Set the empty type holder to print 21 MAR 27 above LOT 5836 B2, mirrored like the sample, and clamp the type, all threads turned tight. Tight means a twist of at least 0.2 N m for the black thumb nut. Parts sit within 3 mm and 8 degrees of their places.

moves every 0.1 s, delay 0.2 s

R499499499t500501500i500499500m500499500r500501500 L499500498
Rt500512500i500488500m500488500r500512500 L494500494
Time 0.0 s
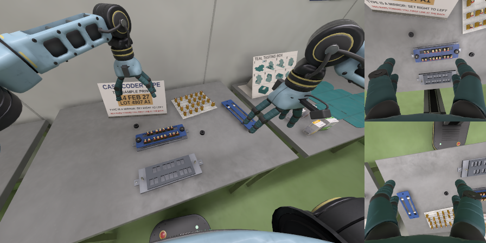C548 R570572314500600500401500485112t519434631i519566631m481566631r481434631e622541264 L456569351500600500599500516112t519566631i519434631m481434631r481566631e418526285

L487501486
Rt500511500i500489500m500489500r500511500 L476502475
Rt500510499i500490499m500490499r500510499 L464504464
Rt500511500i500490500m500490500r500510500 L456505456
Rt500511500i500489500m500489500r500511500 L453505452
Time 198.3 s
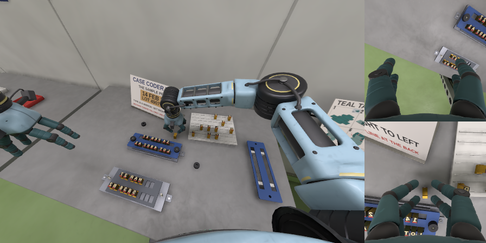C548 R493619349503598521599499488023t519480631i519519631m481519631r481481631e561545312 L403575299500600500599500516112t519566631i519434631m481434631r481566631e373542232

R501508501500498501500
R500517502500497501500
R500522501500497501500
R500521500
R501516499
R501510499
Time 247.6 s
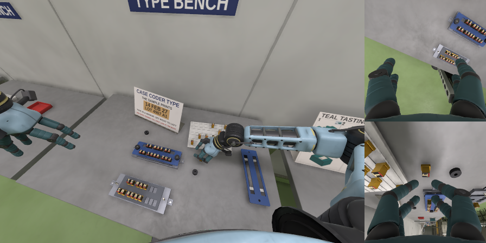C548 R523638323453587514472500404023t519480631i519520631m481520631r481481631e612562284 L403575299500600500599500516112t519566631i519434631m481434631r481566631e373542232

R501516498e496504504
R500513499500499500500e496504504
R500509499
R500505499
hold
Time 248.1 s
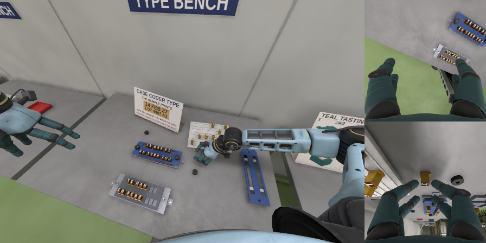C548 R523644323453587513474500404023t519480631i519520631m481520631r481481631e611563285 L403575299500600500599500516112t519566631i519434631m481434631r481566631e373542232

hold
hold
Rt500505500i500496500m500495500r500504500
hold
Rt500505500i500496500m500495500r500504500
Rt500505500i500496500m500495500r500504500
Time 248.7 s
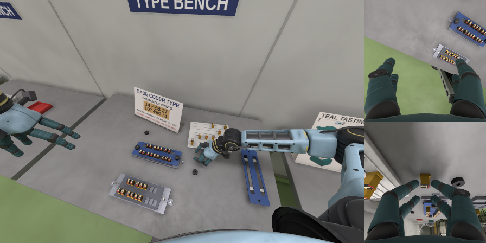C548 R523645323453587513474500404020t519482631i519518631m481518631r481482631e611564286 L403575299500600500599500516112t519566631i519434631m481434631r481566631e373542232

Rt500505500i500496500m500495500r500504500
Rt500501500i500501500m500495500r500504500
Rt500499499m500495500r500504500
Rm500495500r500504500
Rm500495500r500504500
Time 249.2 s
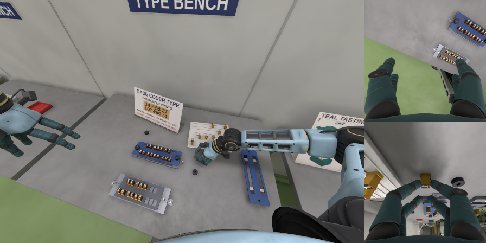C548 R523645323453587513474500404015t519486631i519517631m481511631r481488631e611564286 L403575299500600500599500516112t519566631i519434631m481434631r481566631e373542232

Rm500495500r500504500
Rt500499500r500504500
Rr500504500
Rt500503499i500495498m500494497r500505498
Rt500509497i500486495m500486493r500513494
Rt500504501i500496501m500498500r500503500
